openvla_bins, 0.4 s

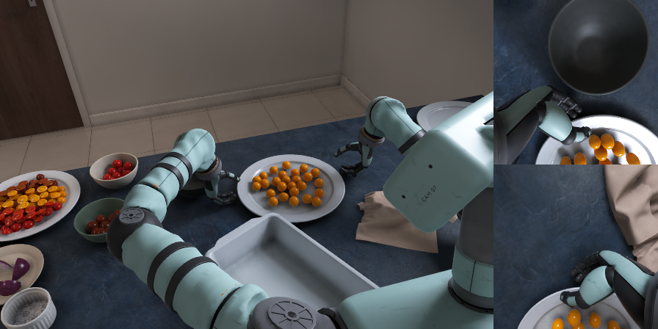R 256 -9 1141, -72 21 67, 50 82 28, 29, tips 13 19 104, 18 61 105, 3 60 105. L -34 58 1076, 70 8 71, 36 -90 -25, 29, tips 13 -19 104, 18 -60 106, 4 -60 105. Camera 712, -6 -81 -58

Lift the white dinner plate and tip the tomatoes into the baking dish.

114 136 126 129 128 128 91 128 128 128 128 128 128 128 128 128 141 130 133 128 128 128 90 128 128 128 128 128 128 128 128 128
